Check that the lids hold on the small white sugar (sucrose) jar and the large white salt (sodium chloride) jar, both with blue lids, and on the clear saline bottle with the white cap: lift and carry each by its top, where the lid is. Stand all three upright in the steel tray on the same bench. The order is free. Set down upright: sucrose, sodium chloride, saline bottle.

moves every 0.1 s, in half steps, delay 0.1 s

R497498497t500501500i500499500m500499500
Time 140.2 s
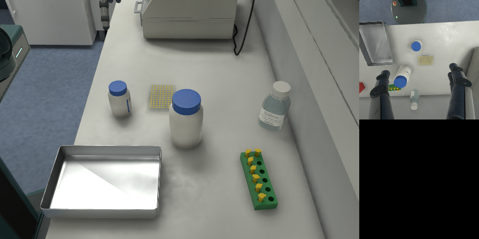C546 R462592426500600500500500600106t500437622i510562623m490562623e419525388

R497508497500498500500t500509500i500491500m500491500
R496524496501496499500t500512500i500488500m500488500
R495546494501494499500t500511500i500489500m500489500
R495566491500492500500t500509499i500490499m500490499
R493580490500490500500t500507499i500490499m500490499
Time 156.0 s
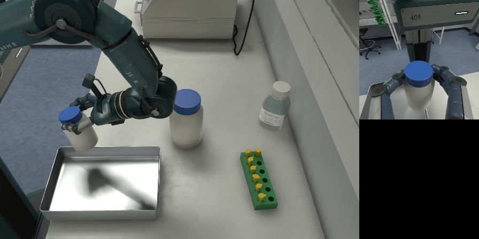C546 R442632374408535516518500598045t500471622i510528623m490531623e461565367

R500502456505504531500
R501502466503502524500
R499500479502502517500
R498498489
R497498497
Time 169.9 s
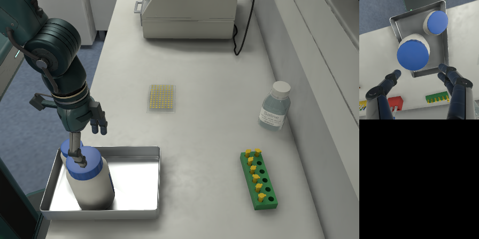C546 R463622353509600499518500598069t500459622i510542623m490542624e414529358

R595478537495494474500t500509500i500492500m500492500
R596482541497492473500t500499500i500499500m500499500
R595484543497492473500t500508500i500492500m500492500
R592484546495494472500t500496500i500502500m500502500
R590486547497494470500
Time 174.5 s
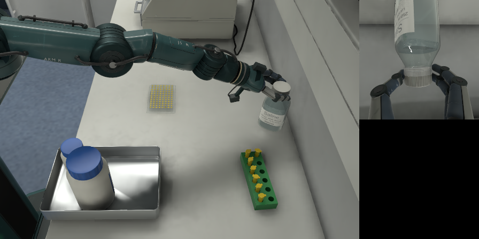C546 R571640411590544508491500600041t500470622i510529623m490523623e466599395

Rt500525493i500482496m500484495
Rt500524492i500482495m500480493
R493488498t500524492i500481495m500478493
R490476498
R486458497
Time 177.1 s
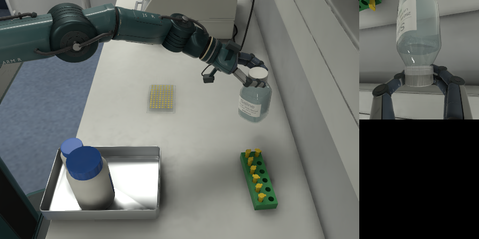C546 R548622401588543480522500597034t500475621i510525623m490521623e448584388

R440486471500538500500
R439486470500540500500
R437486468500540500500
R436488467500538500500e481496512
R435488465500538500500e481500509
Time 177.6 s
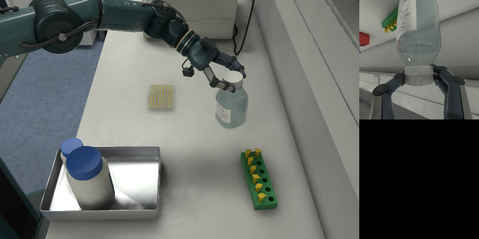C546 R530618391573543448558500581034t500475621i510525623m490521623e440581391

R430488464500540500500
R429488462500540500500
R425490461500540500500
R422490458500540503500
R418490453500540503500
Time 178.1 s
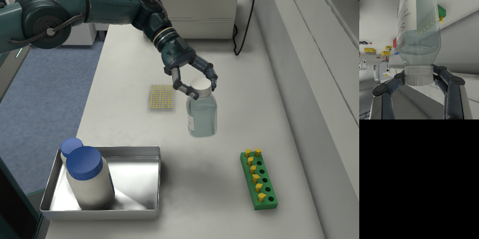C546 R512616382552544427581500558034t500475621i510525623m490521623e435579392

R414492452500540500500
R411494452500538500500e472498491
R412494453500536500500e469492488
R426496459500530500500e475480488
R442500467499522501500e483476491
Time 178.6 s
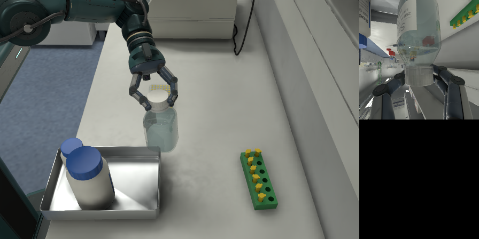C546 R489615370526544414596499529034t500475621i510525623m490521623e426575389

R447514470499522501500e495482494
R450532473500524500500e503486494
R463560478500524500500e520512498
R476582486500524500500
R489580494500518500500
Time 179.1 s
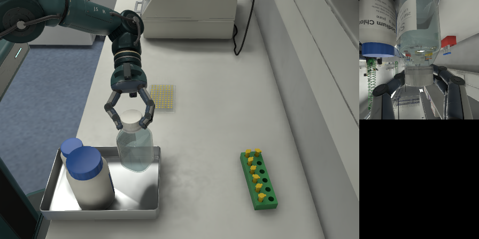C546 R477628364507543410600500508033t500475621i510525623m490521623e429577388

R497562497501512501500
R497542500
R497528500t500518494i500485496m500485495
R497514500501500499500t500506499i500495499m500495499
R499506499t500499500i500501500m500501500
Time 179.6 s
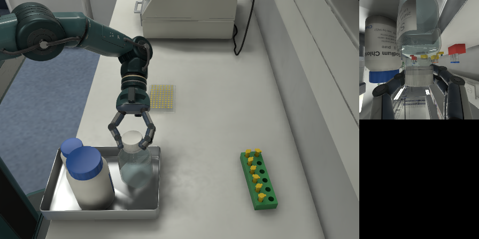C546 R477639363502543410600500502034t500474621i510525623m490521623e433585389

Rt500498500i500502500m500502500
Rt500497500i500503500m500503500
Rt500496500i500504500m500504500
Rt500490500i500510500m500513500
Ri500508500
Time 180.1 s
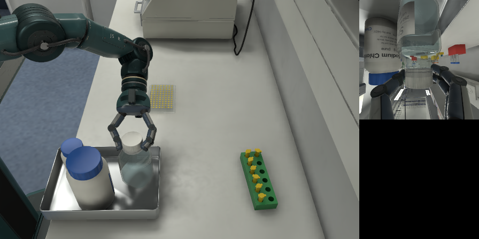C546 R477640363502544410600500502046t500469622i510530623m490528623e433585389

R497498500t500495500m500512499
Rm500505500
Rm500501500
hold
R500500500m500498500
hold
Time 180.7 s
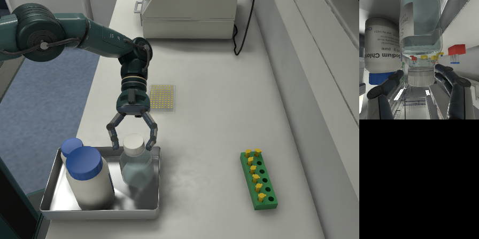C546 R477640363502544410600500503058t500464622i510536623m490537623e433585389

hold
hold
R498490513
R496478528
R497464547
R495456559e499488531
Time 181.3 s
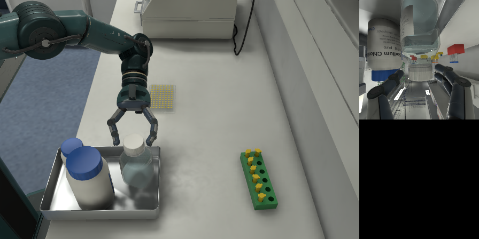C546 R477636368502544410600500503058t500464622i510536623m490536623e433583392

R495452562
R497456558
R497466544
R498478527
R498488513
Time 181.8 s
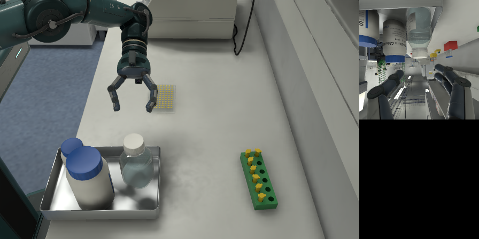C546 R477625383502544410600500503058t500464622i510536623m490536623e434580399

Re507484504
hold
hold
hold
hold
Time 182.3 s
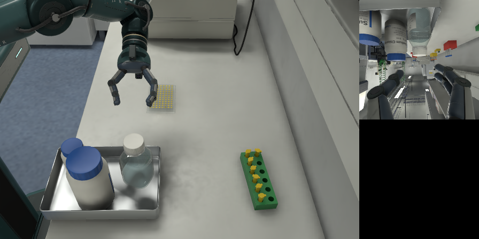C546 R477625384502544410600500502058t500464622i510536623m490536623e435578400

hold
hold
hold
hold
hold
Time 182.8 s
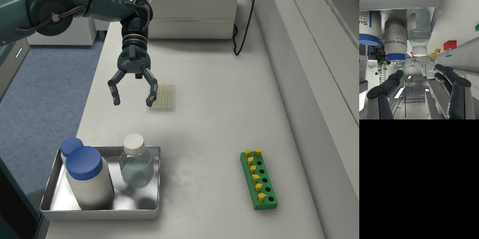C546 R477625384502544410600500503058t500464622i510536623m490536623e435578400

hold
hold
hold
hold
hold
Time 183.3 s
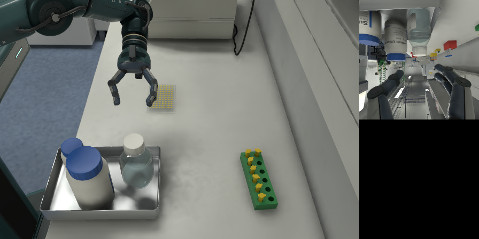C546 R477625384502544410600500503058t500464622i510536623m490536623e435578400

done
